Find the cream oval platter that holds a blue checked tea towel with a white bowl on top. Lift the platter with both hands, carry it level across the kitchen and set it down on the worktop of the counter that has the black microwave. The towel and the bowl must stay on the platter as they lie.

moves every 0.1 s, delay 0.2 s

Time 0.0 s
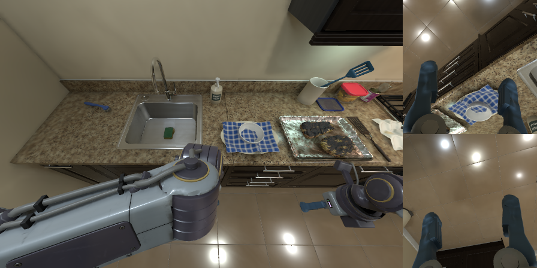C556 R582608261500600500600500500072e541529219 L503601271506600499445504583072e449537240

hold
B502498500
B506491500
B513482500
B519473500
B525465500
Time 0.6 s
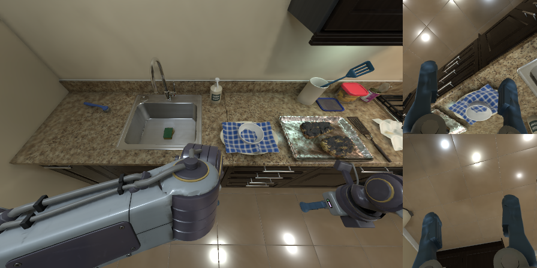C556 R582608261500600500600500500072e540529218 L503601271506600499445504583072e448537240

B530457501
B534451501
B537448500
B539445500
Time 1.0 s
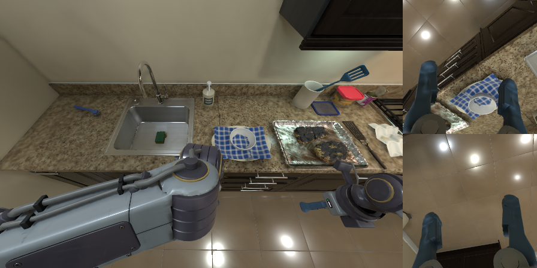C556 R582608261500600500600500500072e538529217 L503601271506600499445505583072e446537239

B539444501
B539444501
B538446500
B536450500
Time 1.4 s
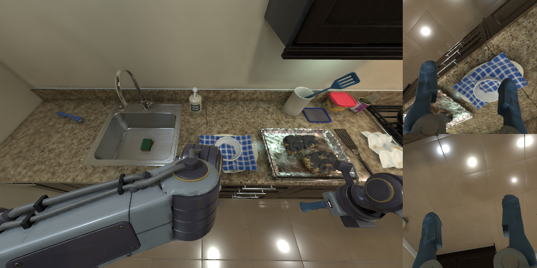C556 R582608261500600500600500500072e538529217 L503601271506600499445505583072e446537238

B532455500
B528461500
B523468500
B517476501
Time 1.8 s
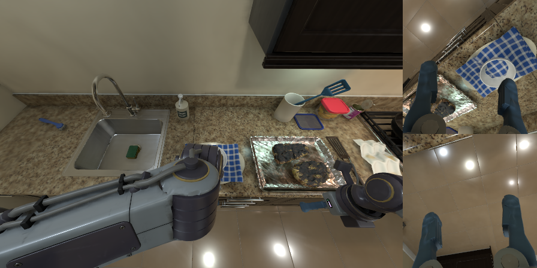C556 R582608261500600500600500500072e539529217 L503601271506600499445504583072e447537239

B510485501
B504494500
hold
hold
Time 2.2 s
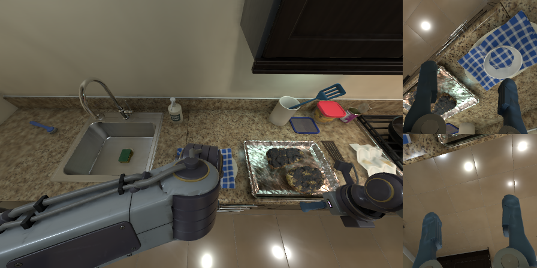C556 R582608261500600500600500500072e540529219 L503601271506600499445505583072e448537240

hold
hold
R499503505498498500460 L493503504499504498460
R497506511496495500460 L484506509498508495460
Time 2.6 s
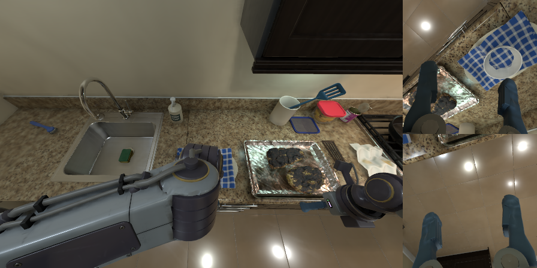C556 R582608261500600500600500500072e541529219 L503601271506600499445505583072e449537240

R495509518494492500460 L474509515496513491460
R493512523492490500460 L468512518496517489460
R492514526492488501460 L464514520496520487460
R492515527492488502466 L463515521497521486466
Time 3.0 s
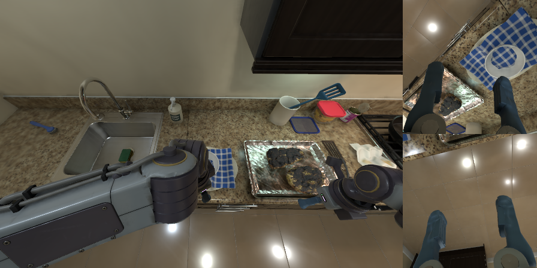C556 R581610264500600496600500506055e542530222 L498603274512599495453510588055e444538242

R492515527493488503500 L464516521498521485500
R492515527493488503500 L464516521499520485500
R492516526494488504500 L465517521500519485500
R492517526494489505500 L466517522502519485500
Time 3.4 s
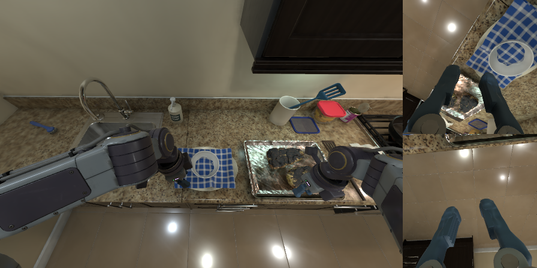C556 R578614273499599486598503519019e546533232 L486608280525596488477518595019e430543245

R492517526495490506500 L467518522503519484500
R491517526495490507500 L468518521504519484500
R491518526496491508500 L469519521506519484500
R491518525497492508500 L470519520507518484500
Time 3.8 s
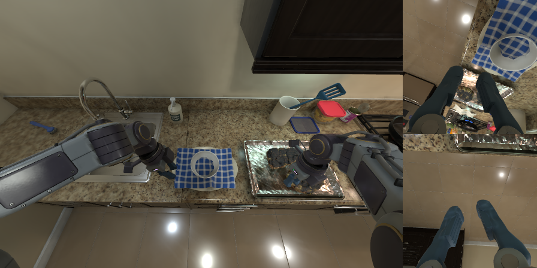C556 R576620281496598479595510530017e551537241 L475613287539591482501519598017e420549246

R491519525498493509500 L471520520508518484500
R491519524498494510500 L472521520509517484500
R490520524498495511500 L473522520511517485500
R490520524499496511500 L475522520512516485500
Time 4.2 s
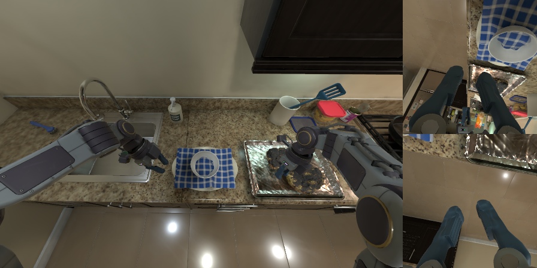C556 R573625290489596474590520538017e559544248 L466619294551584479524509597017e414554248

R489521523499497512500 L476522519514515486500
R490521522500498512500 L478523519515515486500
R490522522500500513500 L479524519516515487500
R490522521500502513500 L481525519516514487500
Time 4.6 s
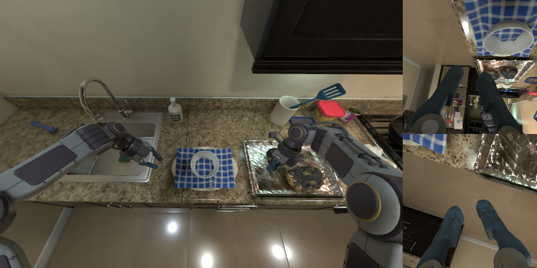C556 R569632297479593471585532542017e568553255 L457626300560577480541491591017e411561250

R490523521500504513500 L483525518517514488500
R489523520500505513500 L484526517518513489500
R489523519501507513500 L486527516519513490500
R489523518501508513500 L488527516520513491500
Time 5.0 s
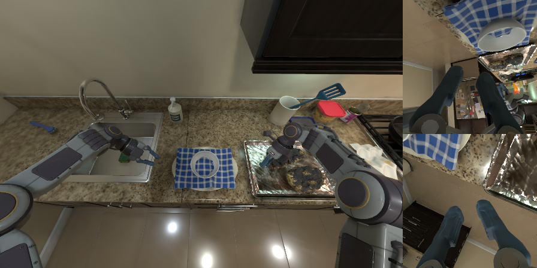C556 R566639304466589471580544540017e576564259 L451634306568571483552469579017e409569253

R490524517501510513500 L490527515521513492500
R490524517500511512500 L492528515521512494500
R490524516500513512500 L494529514521512495500
R490524515500514511500 L496529514521512496500
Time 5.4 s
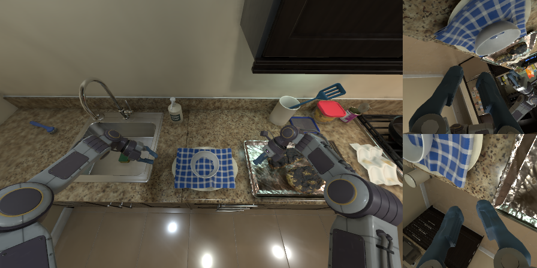C556 R562647310451583474576555534017e582577262 L447643311573567488559447561017e409578256

R490525514500516510500 L498529513522513497500
R490525514500516509500 L499529512522513498500
R490525513499517509500 L501529511522513499500
R491525512499518508500 L502529510521513500500
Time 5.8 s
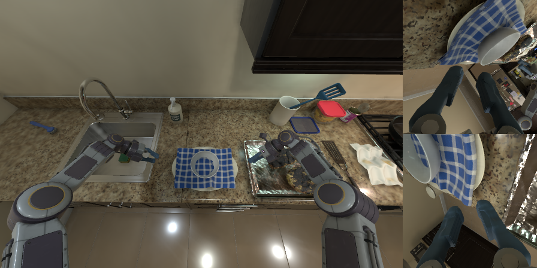C556 R559654314438577482573564522017e584589262 L446652315574566493563433538017e410587258

R492523510499517507500 L504527509519512500500
R493520509499515506500 L504524507517511501500
R494516507499512504500 L504519506513508501500
R496512505499509503500 L503514504509506501500
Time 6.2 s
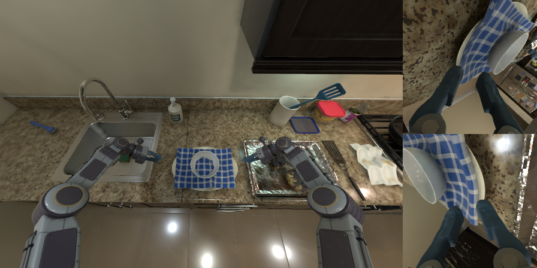C556 R556662318430571494570571507017e585598261 L447661318574567498567427513017e413595260

hold
L501504501503502500500
hold
hold
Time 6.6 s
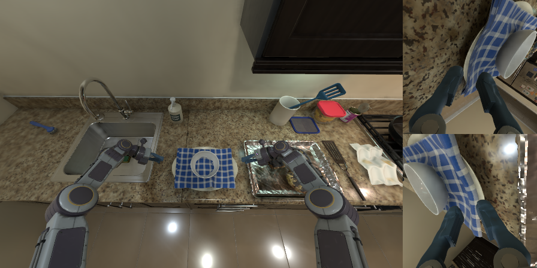C556 R555666320427568499568573500017e585601260 L448666320573568499568427501017e416600260

hold
R498510494 L511510495
R495520489 L521520490500499501500
R490528487501501500500 L529528487
R487530490 L529530489
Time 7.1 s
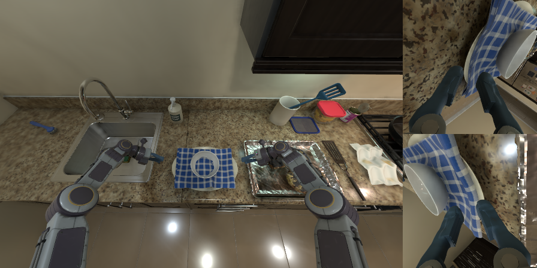C556 R555666319427568500568573500017e585602260 L448666320573568500568427499017e416601260

R483526495 L525527494
R482521498500500500500 L522522497
R482515499 L521516499
R483511500 L520511500
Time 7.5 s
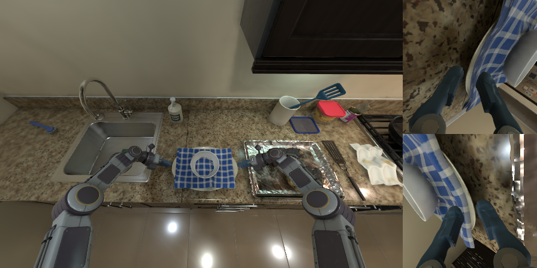C556 R551675316427568501568573500017e584605260 L457675316573568500568427500017e419603261

R486507500 L517508500
R489505500 L514505500
hold
hold
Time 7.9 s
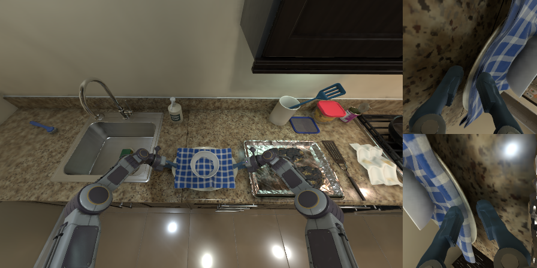C556 R546680316427568500568573500017e581608261 L464680316573569500569427500017e423606262

hold
R499500500500500500483 L501500500499500500483
hold
hold
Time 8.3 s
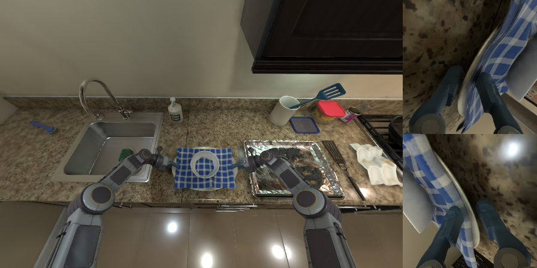C556 R544680316427568501568573500017e580608261 L466681316573569500569427500017e424607262

hold
hold
R500499501
hold
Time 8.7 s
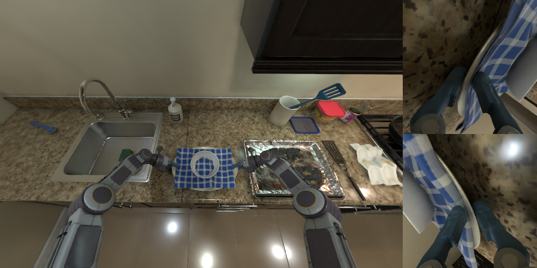C556 R544680316427568501568573500006e580608261 L466681316573568500569427501009e424607262

hold
hold
hold
hold
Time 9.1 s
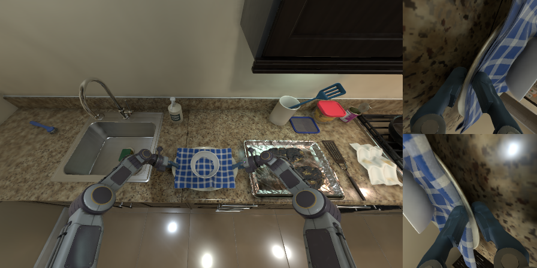C556 R544681316427568500568573500005e580609261 L466681316573568500568427500008e424607262

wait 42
R500495501 L500495501
R500489500 L500489500
R500478499 L500479499
R500468496 L500468496
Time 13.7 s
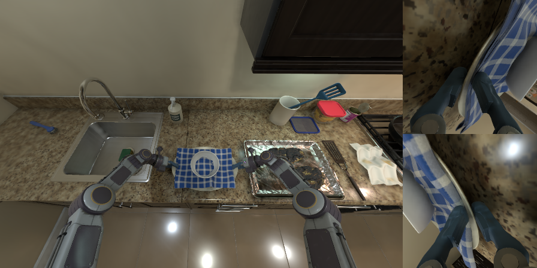C556 R544680315426568500568574500005e580608261 L466680316573568499568427500008e424607262

R500459487 L500459486
R499455475 L500455475
R499457462 L500457463
R499463454 L501463454
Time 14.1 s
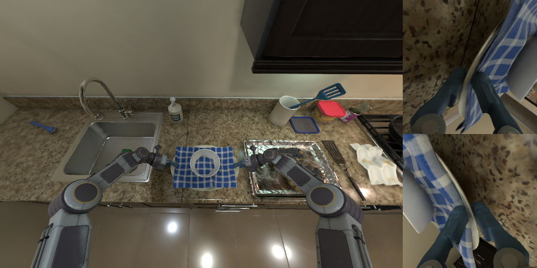C556 R544671313427568501568573500005e584598261 L466671313573568500568427500008e420597262

R500473454 L501472454
R500482459 L501481459
R499489473 L501489473
R499494486
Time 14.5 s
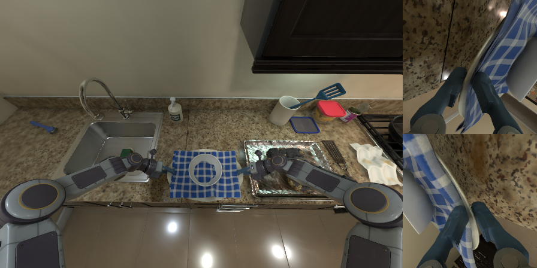C556 R544660300427568501568573500005e591578257 L466660300573568500568427500008e411580258

hold
L501498499
hold
hold
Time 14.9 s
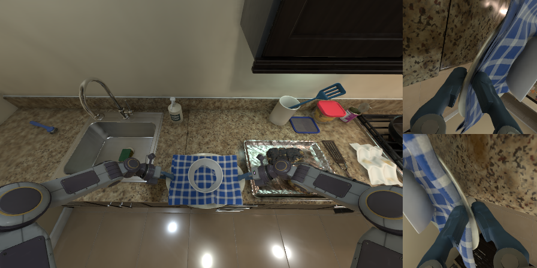C556 R544658294427568501568573499005e593573254 L466658295573568500568427501008e409575255

hold
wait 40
B499500499
B498499497
B497498495
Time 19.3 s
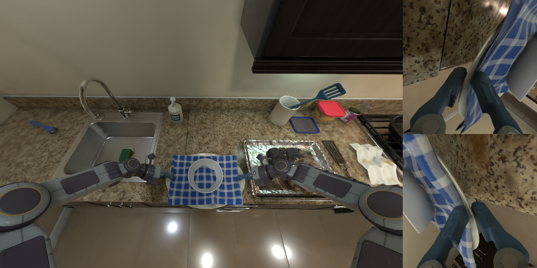C556 R544658294427568501568573500005e593573254 L466659294573568500568427501008e409575255

B496497493
B495497491
B493496489
B492496488
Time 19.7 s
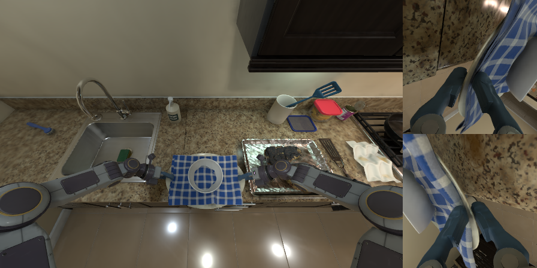C556 R544658294427568501568573500005e592573255 L466659294573568500568427501008e408575255

R500499500 B492495487
B491495486
B491494486
B491494486
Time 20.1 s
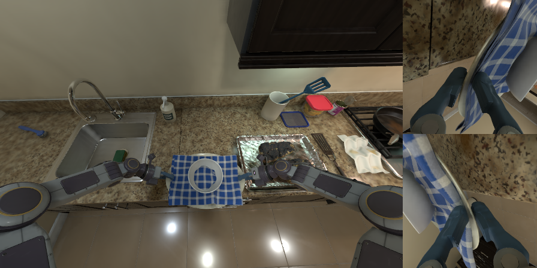C556 R544658294426568501568574499005e592573255 L466659294573568500568427501008e408575255

B491495486
B492495486
B493495488
B493496489
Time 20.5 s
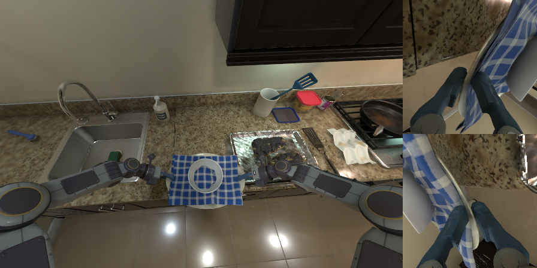C556 R544658294427568501568573500005e592573255 L466659294573568500568427501008e408575255

B494497491
B495497492
B497498495
B498499497
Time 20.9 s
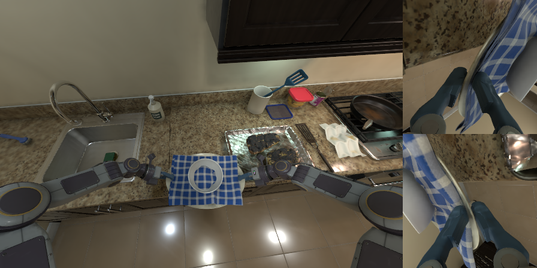C556 R544658294426568501568574499005e592573255 L466659294573568500568427501008e409575255

hold
B500500499
B499499498
B498499497
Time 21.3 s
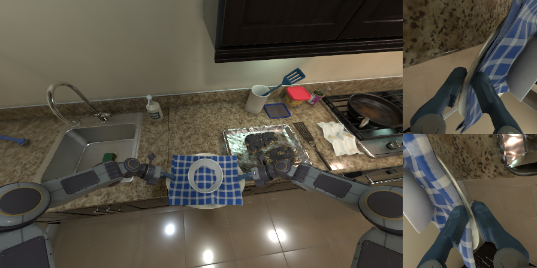C556 R544658294426568501568574499005e593573254 L466659294573568500568427501008e409575255

B497498496
B497498495
B496497494
B495497492
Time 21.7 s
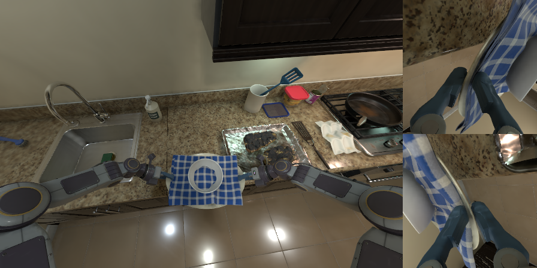C556 R544658294426568501568574499005e592573255 L466659294573568500568427501008e409575255

B495497491
B495497491
B494496490
B493496489
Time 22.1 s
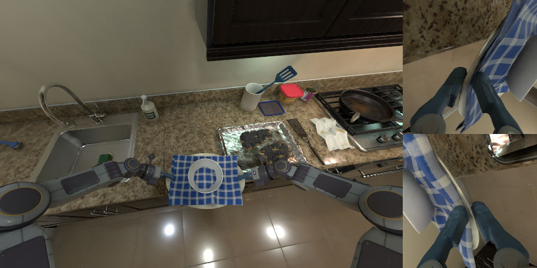C556 R544658294427568501568573499005e592573255 L466659294573568500568427501008e408575255

B492495488
B492495488
B492495487
B492495486
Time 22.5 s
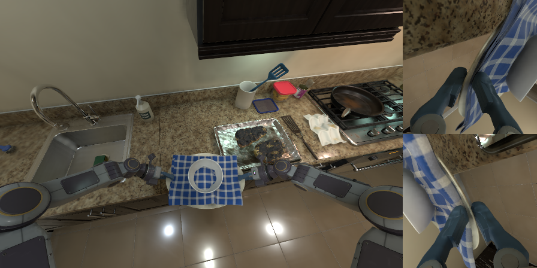C556 R544658294426568501568574499005e592573255 L466659294573568500568427501008e408575255

B491495486
B491495485
B491494485
B491494485
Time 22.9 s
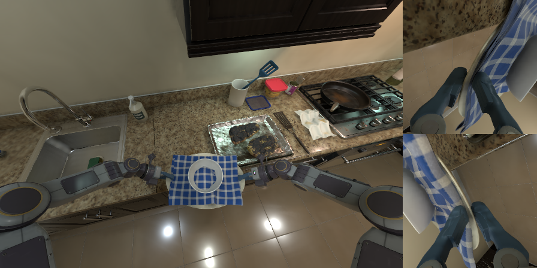C556 R544658294427568501568573499005e592573255 L466659294573568500568427501008e408575255

B490494485
B490494484
B490494484
B491494485
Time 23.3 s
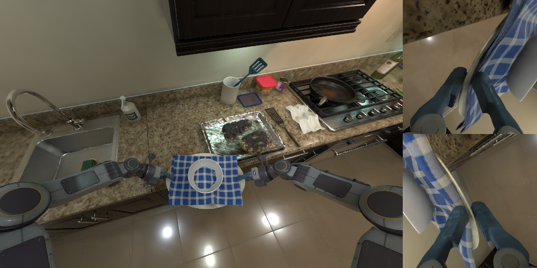C556 R544658294426568501568574499005e592573255 L466659294573568500568427501008e408575255

B491495485
B491495485
B491495486
B491494486
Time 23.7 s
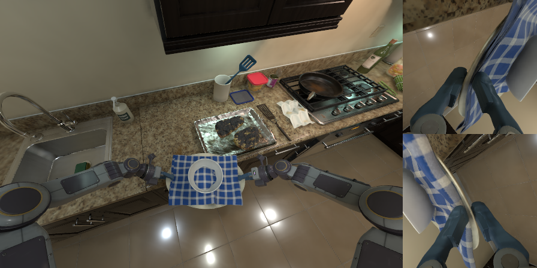C556 R544658294427568501568573499005e592573255 L466659294573568500568427501008e408575255

B491495487
B492495487
B493495488
B493495488
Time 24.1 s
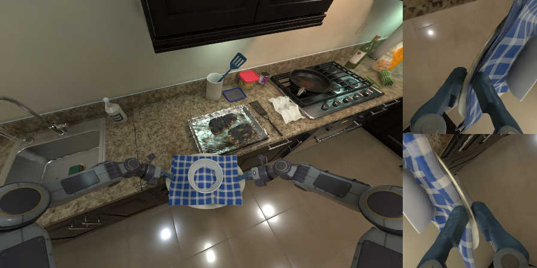C556 R544658294427568501568573499005e592573255 L466659294573568500568427501008e408575255

B493496489
B494497490
B495497491
B495497492
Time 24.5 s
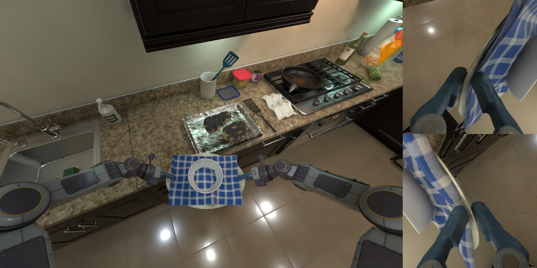C556 R544658294427568501568573499005e592573255 L466659294573568500568427501008e408575255

B495497493
B496498494
B497498495
B498498496
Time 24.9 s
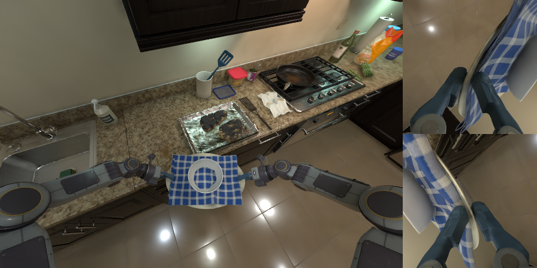C556 R544658294427568501568573499005e592573255 L466659294573568500568427501008e408575255

hold
B499500499
hold
B499499498
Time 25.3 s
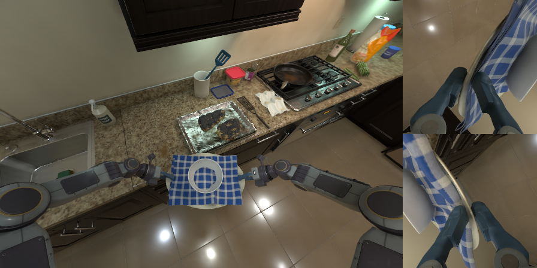C556 R544658294427568501568573499005e593573254 L466659294573568500568427501008e409575255

B498498496
B496497494
B495497492
B494496490
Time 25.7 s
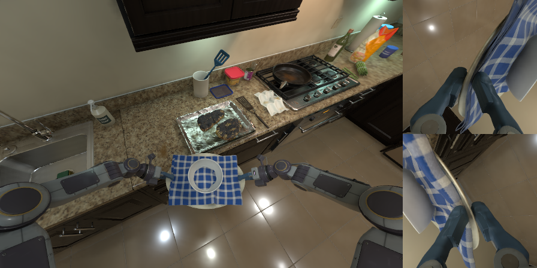C556 R544658294427568501568573499005e592573255 L466659294573568500568427501008e408575255

B493496488
B492495487
B491495486
B491495486
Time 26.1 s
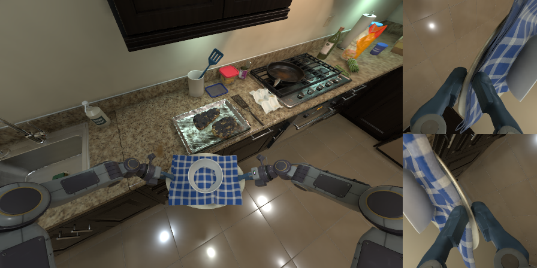C556 R544658294427568501568573499005e592573255 L466659294573568500568427501008e408575255

B491495486
B491494486
B491494486
B492495487
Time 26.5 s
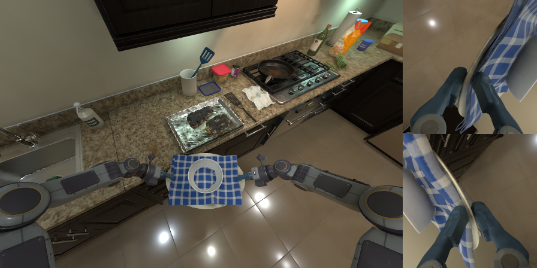C556 R544658294426568501568574499005e592573255 L466659294573568500568427501008e408575255

B493496488
B494497490
B495497492
B496497494
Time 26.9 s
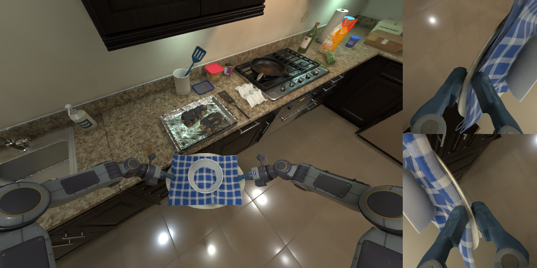C556 R544658294426568501568574499005e592573255 L466659294573568500568427501008e408575255

B497498496
B499499498
B497498495
B494496490
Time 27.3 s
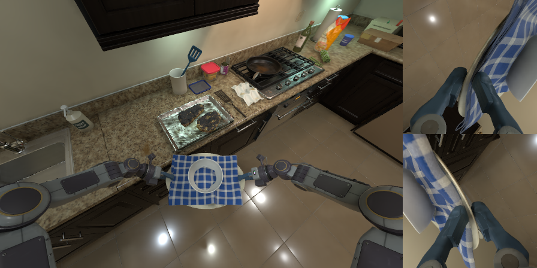C556 R544658294427568501568573499005e593573254 L466659294573568500568427501008e409575255

B493496488
hold
hold
B499500500
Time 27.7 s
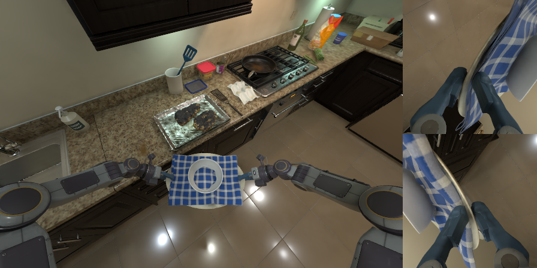C556 R544658294427568500568573499005e592573255 L466659294573568500568427501008e408575255

B498499498
B498498496
B498498495
B497498495
